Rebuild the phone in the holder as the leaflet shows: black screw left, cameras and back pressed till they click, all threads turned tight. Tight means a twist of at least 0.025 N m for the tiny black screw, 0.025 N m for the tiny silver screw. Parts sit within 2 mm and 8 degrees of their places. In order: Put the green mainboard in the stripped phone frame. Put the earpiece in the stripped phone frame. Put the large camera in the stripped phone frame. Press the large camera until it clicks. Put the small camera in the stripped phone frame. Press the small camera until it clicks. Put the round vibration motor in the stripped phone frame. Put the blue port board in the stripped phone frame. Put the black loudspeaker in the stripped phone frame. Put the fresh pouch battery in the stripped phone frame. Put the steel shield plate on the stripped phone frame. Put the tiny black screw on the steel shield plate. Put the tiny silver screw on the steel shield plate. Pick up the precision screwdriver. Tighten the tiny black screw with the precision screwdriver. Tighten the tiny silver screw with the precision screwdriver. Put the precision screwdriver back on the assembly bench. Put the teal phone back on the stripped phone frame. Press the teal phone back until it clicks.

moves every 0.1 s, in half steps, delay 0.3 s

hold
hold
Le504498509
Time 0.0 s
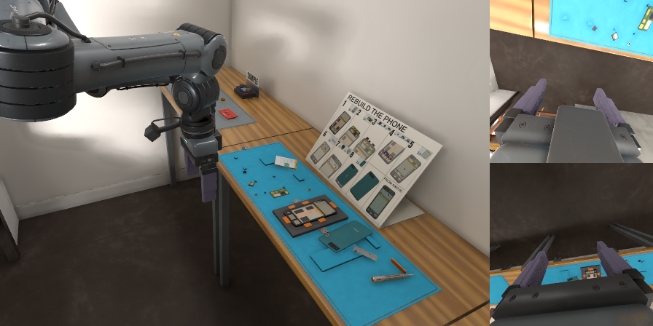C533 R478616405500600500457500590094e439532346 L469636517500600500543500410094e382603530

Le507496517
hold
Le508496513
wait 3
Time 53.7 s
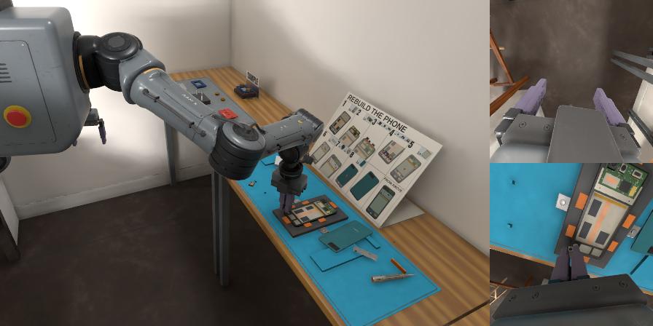C533 R536677459499600500584501445009e497590401 L357671541500600500598500518094e319637463

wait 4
R500502500
R498504500
R498504500500502500500
hold
hold
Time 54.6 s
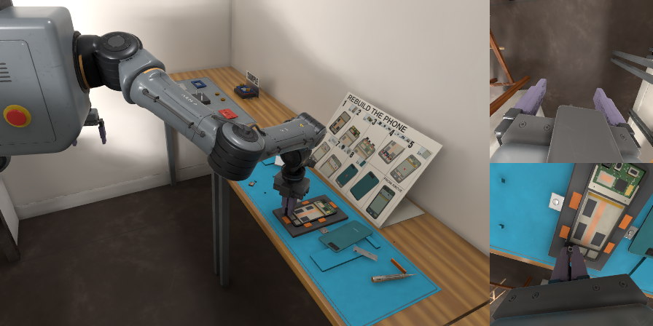C533 R537679458500600500584500445009e497590401 L357671541500600500598500518094e319637463

R500502500
R500504500
R500504500
hold
hold
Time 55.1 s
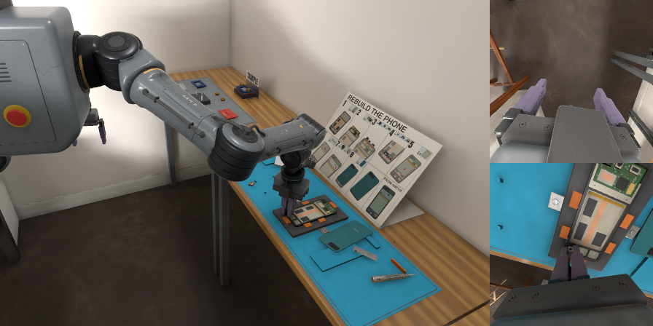C533 R537680458500600500583500444009e497591401 L357671541500600500598500518094e319637463

R500500500500500500505
hold
hold
hold
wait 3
R500498500
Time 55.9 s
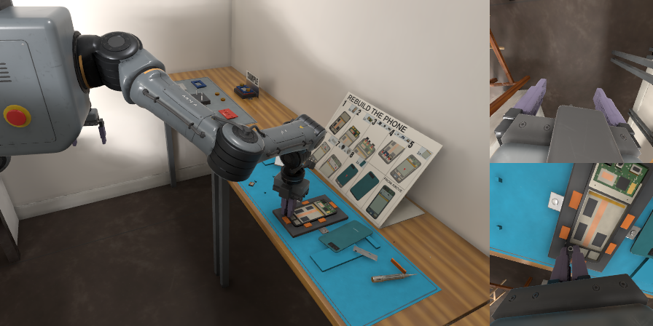C533 R537680458500600500583500444014e497591402 L357671541500600500598500518094e319637463

R500496500
hold
hold
hold
Re498508502
Re492520501
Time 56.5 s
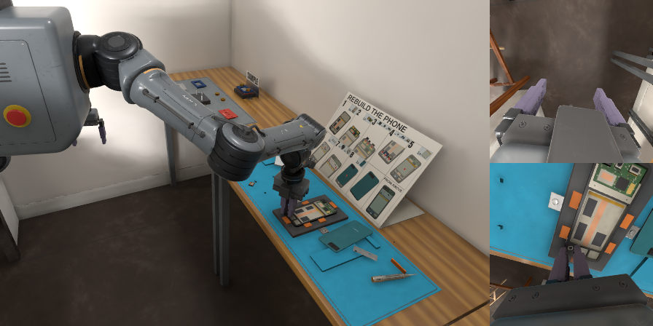C533 R537680458500600500583500444014e497591401 L357671541500600500598500518094e319637463

Re488528502
R498498500500500500512e489526504
R496488511500498500500e501504506
R491478530498496500500e519482513
R482480564498494498500e535478534
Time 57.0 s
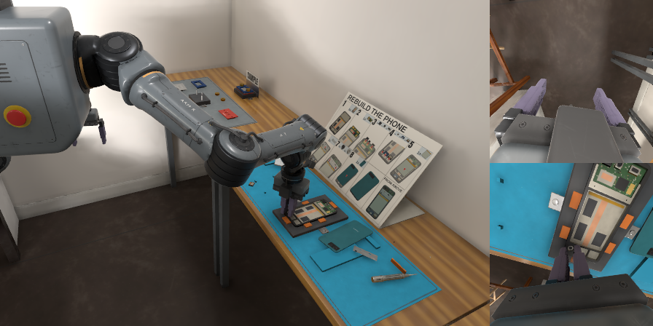C533 R537680458500600500583500444014e496594402 L357671541500600500598500518094e319637463

R469490597498492498500e542486559
R462496613498490500500e545490579
R461496617498490500500e543490590
R462498615498490498500
R464498614498488498500
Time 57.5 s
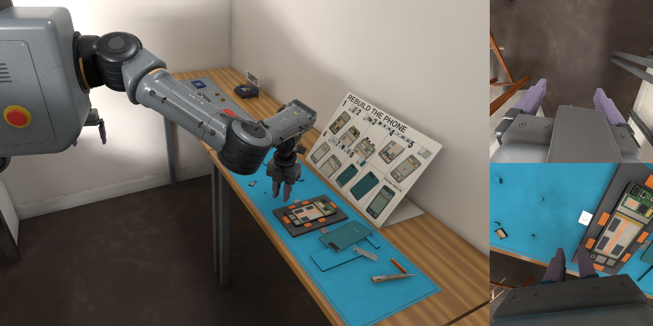C533 R532676475501600499586499449026e501592409 L357671541500600500598500518094e319637463

R462500615498488498500
R462498613498490498500
R471498593498492500500
R478500569498494500500
R478502559500494500500
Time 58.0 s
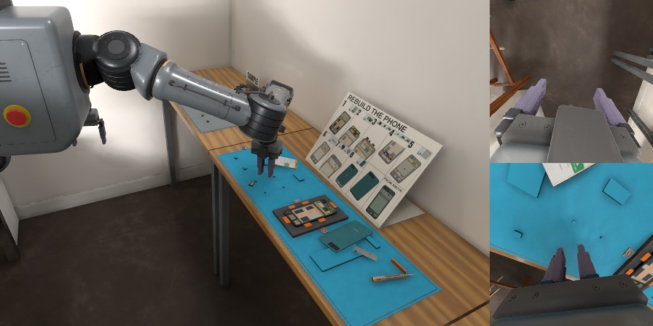C533 R521676507502600496591496459026e512589437 L357671541500600500598500518094e319637463

R480500557500494500500
R484500548
R491500536500498500500
R491502530500496500500e490520524
R489502530498496500500e486534523
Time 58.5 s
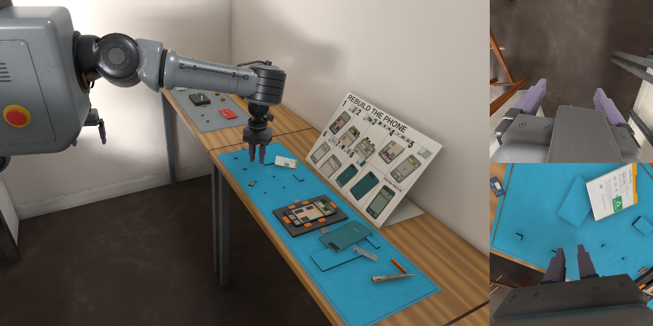C533 R515675526503600495593495464026e514578462 L357671541500600500598500518094e319637463

R488502535498496500500
R486502535
R485502539500496500500
R483502552500494498500e475518551
R479502563498494498500e472502566
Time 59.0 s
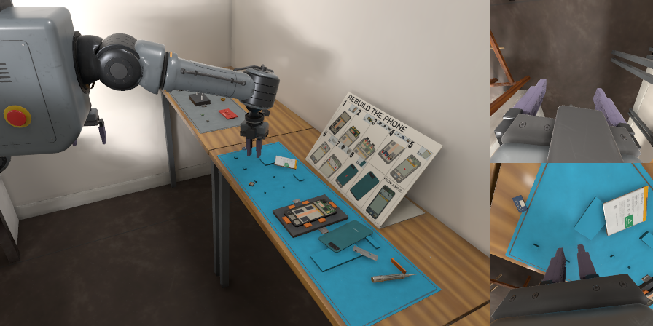C533 R512676535503600494594495467026e510584470 L357671541500600500598500518094e319637463

R480502567498494500500e468498569
R475506574498494500500e455502577
R473508582498492498500e440502591
R478514567500494498500e448500573
R489520537e469500540
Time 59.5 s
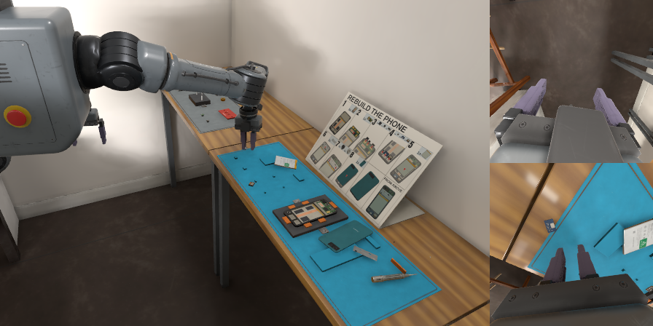C533 R507677551503600492596495472026e503588485 L357671541500600500598500518094e319637463

R498518511
hold
hold
hold
R500500502500498500500
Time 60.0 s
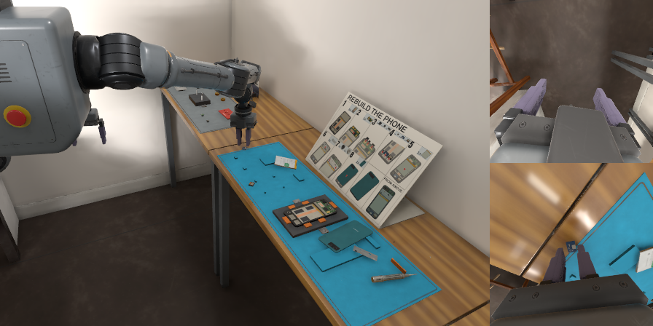C533 R503681562505600491597493475026e492589501 L357671541500600500598500518094e319637463

hold
hold
hold
R502508498
R502518498
R502518498500498500500
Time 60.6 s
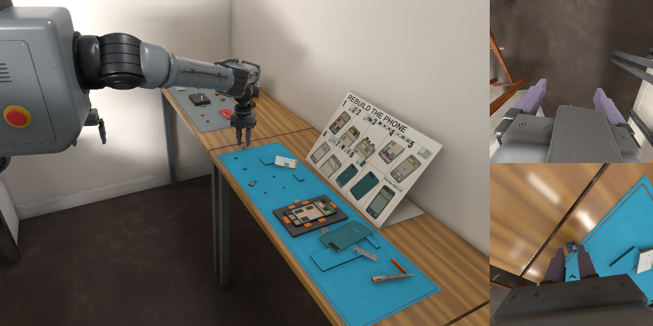C533 R503681563505600492597493476026e491589501 L357671541500600500598500518094e319637463

R500514500
R500510500
hold
R502502500
R502500500500500498497
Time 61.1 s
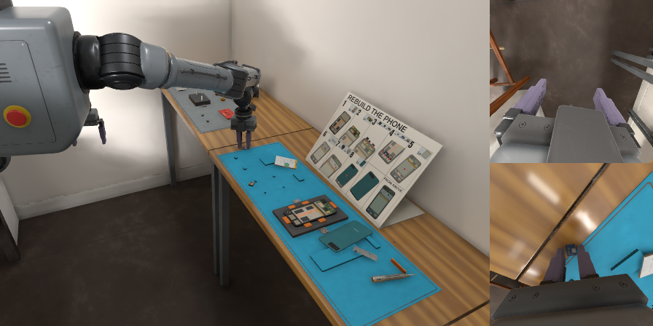C533 R503684562505600492597493477026e490590501 L357671541500600500598500518094e319637463

hold
R500500500500500500500
hold
R500500500500500500497
hold
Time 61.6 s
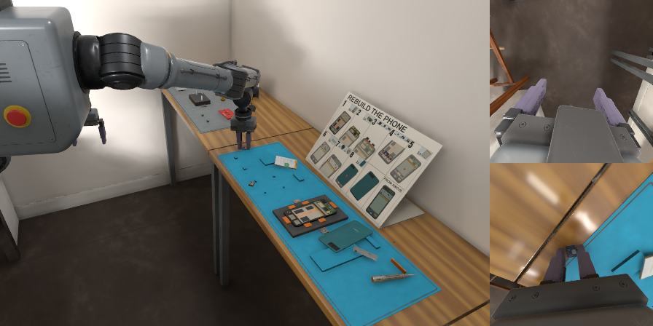C533 R504685562506600492597493477026e490591501 L357671541500600500598500518094e319637463

R500500500500500500497
hold
R500500500500500500497
hold
hold
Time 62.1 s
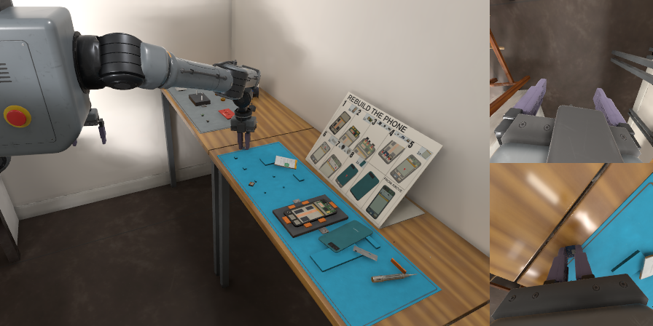C533 R504685562505600492597493477018e490591501 L357671541500600500598500518094e319637463

hold
R500480500
R503462493500504500500
R515460461502528500500
R528470420504552497500e575464413
R537480393506564497500
R538490389506570497500
R537494391506572497500
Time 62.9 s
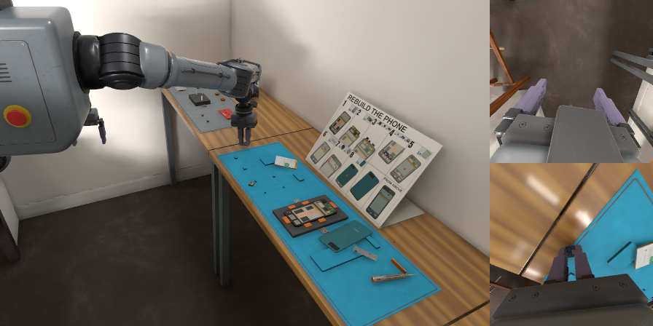C533 R505679559505600492594493468018e496588496 L357671541500600500598500518094e319637463

R535496392504572499500
R536496389504572499500
R538496389506572499500
R536498389506572499500
R536498389504572499500
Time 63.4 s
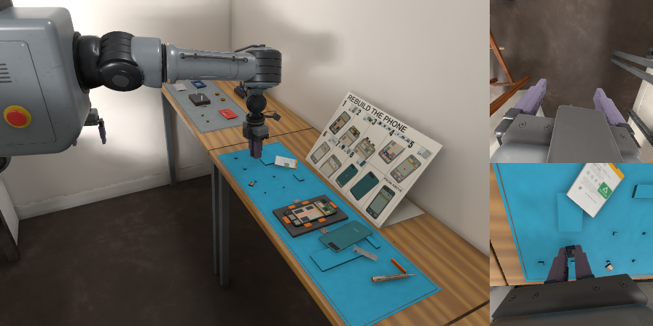C533 R515675530504600494555493417018e513568471 L357671541500600500598500518094e319637463

R537500391504572501500
R539500391504572501500e495450460
R539500391504572499500e496462458
R537500391504572499500
R537502391502572502500
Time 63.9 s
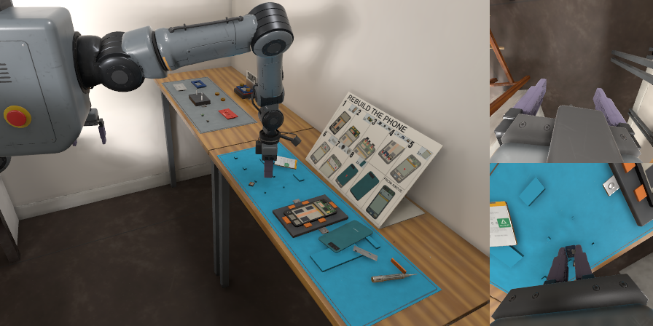C533 R525675499502600497489497401018e514544459 L357671541500600500598500518094e319637463

R537504391502570502500
R533506402502564500500
R527508418502554500500
R518514446502536502500
R509518474500518500500
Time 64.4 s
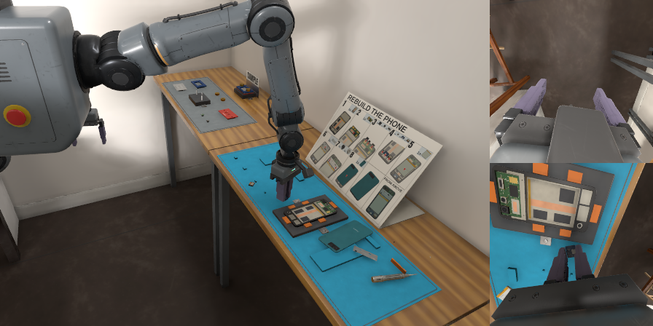C533 R536676468500600499428500431018e513536449 L357671541500600500598500518094e319637463

R502514491
R500506498500500500500
hold
hold
hold
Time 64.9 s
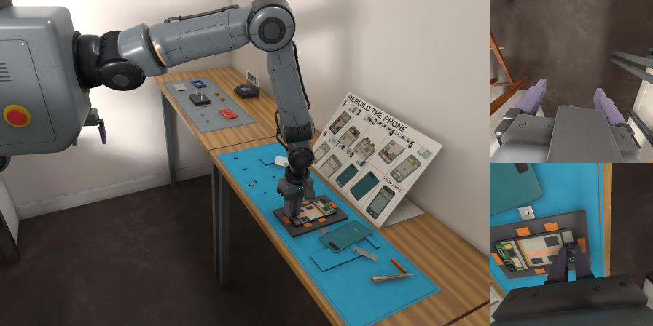C533 R540679455500600500410500456018e513538446 L357671541500600500598500518094e319637463

hold
hold
R500502502
R500504502500502500500
hold
hold
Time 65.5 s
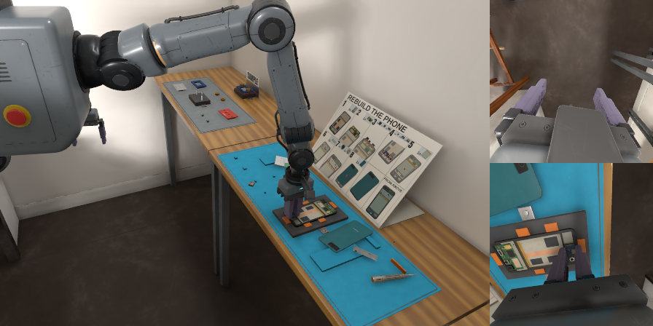C533 R540679455500600500411500455018e513538446 L357671541500600500598500518094e319637463

hold
R500502502
R500504502
R500504500
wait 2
R500504500
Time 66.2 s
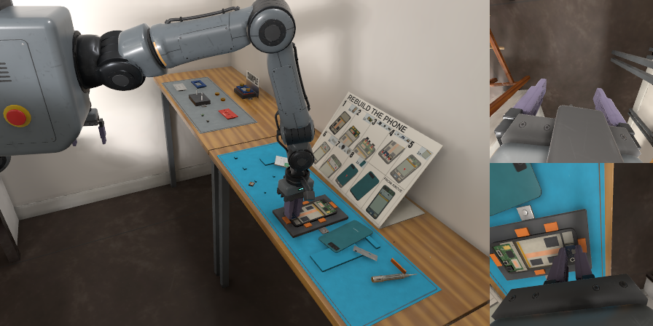C533 R540680456500600500410500456018e514539447 L357671541500600500598500518094e319637463

R500504500500500500505
hold
hold
hold
hold
hold
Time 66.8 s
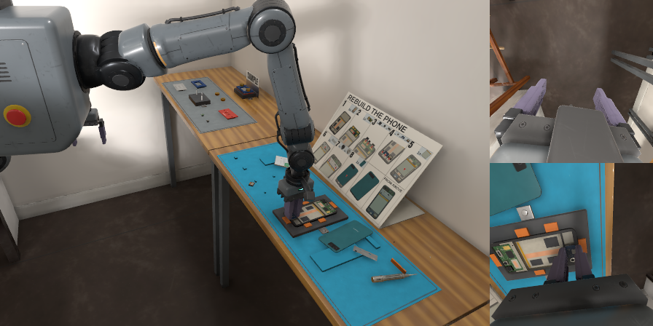C533 R540680456500600500410500456018e514539447 L357671541500600500598500518094e319637463

hold
R500500500
R500498500
hold
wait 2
R494486509500504500503
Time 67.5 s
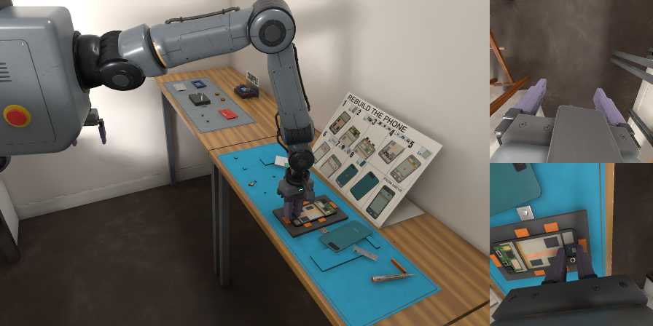C533 R540680456500600500410500456023e514539447 L357671541500600500598500518094e319637463

R482474524500512500500
R463478552500528500500
R446488579500544500500
R434494596498550500500
R433498598498552500500
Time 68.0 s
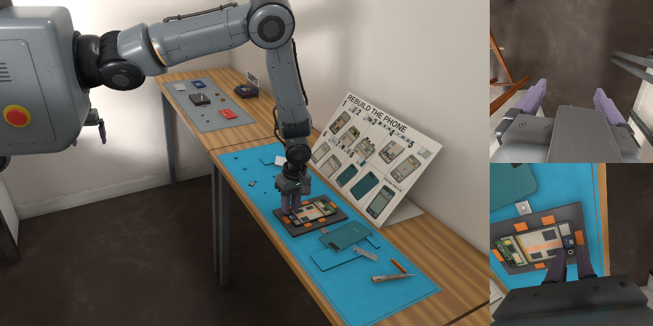C533 R538677459500600500407500463025e513536445 L357671541500600500598500518094e319637463

R433502598500552500500
R434504596500552500500
R439508589500548500500
R447512577500540500500
R466520549500526502500
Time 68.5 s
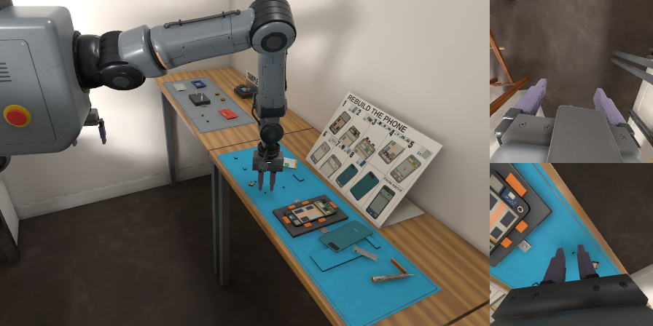C533 R519676486500600500401500510026e514540447 L357671541500600500598500518094e319637463

R486524521500512500500
R497516505500504500500
R498506500
hold
hold
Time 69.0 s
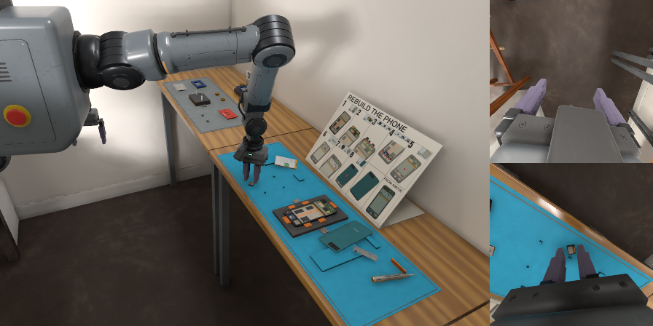C533 R510680500500600500407500536026e516551455 L357671541500600500598500518094e319637463

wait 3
R502508500
R502518500
R500518498
R500514498
R502510500
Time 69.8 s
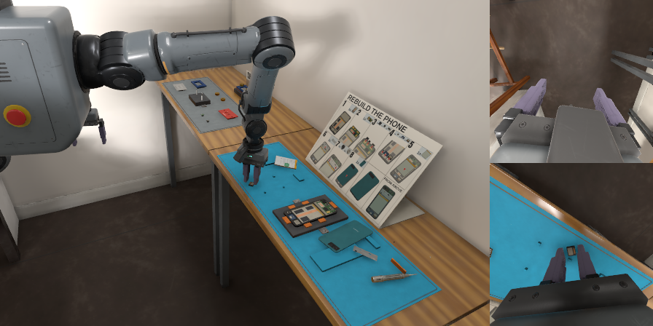C533 R510682500500600500407500536026e516551456 L357671541500600500598500518094e319637463

hold
hold
R500500500502500500497
hold
hold
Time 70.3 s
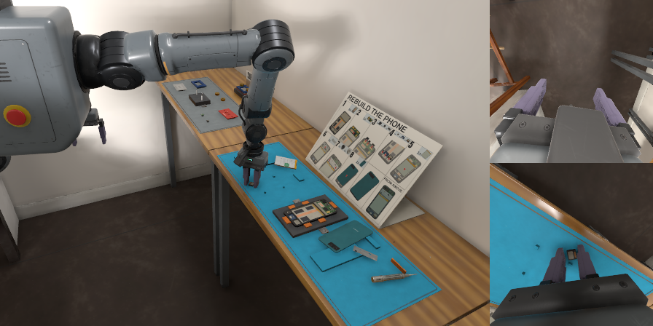C533 R510685500500600500407500536026e516553457 L357671541500600500598500518094e319637463

hold
hold
R500500500498500500497
hold
R500500500500500500497
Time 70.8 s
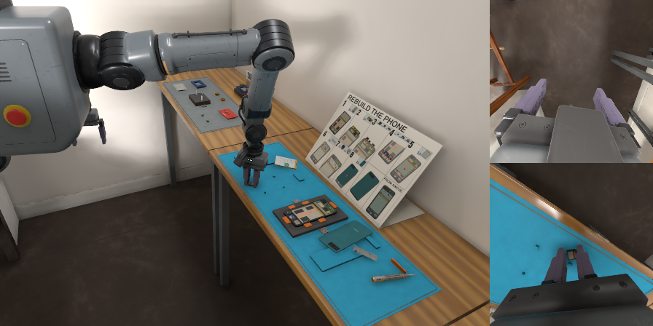C533 R510685500500600501407500536023e516553457 L357671541500600500598500518094e319637463

R500500500
R500500500500500500497
hold
hold
hold
hold
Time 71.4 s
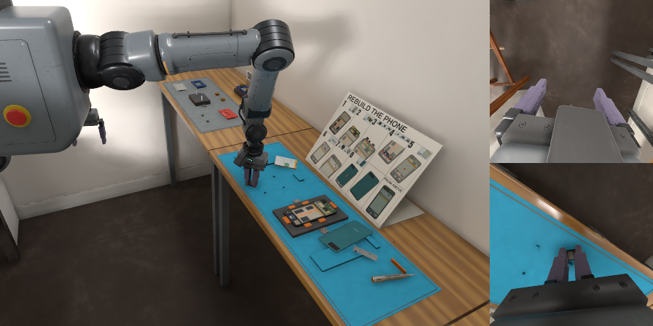C533 R510685500500600500407500536017e516553457 L357671541500600500598500518094e319637463

R500480500
R505462493500498500500e500476476
R526460463500484500500e497458462
R546468430500468500500e494446454
R558480410500458500500e490444459
R562490405500456500500e490454467
R563496403500456500500
